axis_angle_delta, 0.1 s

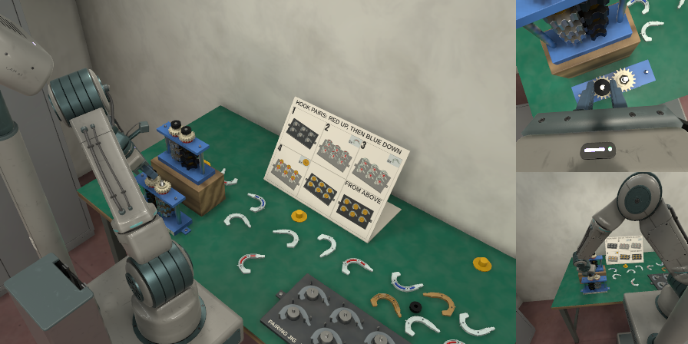R 338 416 991, 48 -12 -87, -25 -97 -1, 27. Base. Camera -274 -589 1971, 55 51 -66, 67 -74 -1

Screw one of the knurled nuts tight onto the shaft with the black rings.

position: 0.0 0.0 -0.1; rotation: 0.02 0.65 0.76 0.1; gripper: 4.2
base: 0.0 0.0 0.0
